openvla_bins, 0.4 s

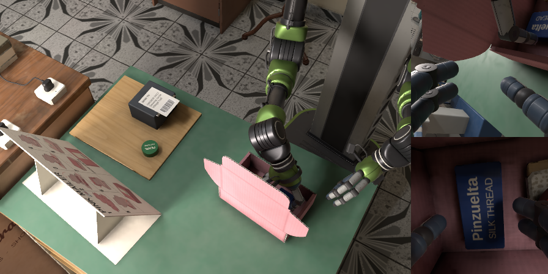R 212 177 1230, 0 67 74, -77 -47 43, 66, tips 0 -41 146, 12 39 146, -12 45 147. L 336 156 1128, -78 63 7, 10 2 100, 40, tips 0 29 145, 12 -28 147, -12 -28 147. Base. Camera 1989, -4 -55 -83

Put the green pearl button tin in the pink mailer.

87 84 119 126 126 131 128 128 128 128 128 128 128 128 126 128 128 128 128 128 128 128 81 128 128 128 128 128 128 128 128 128 128 128 128
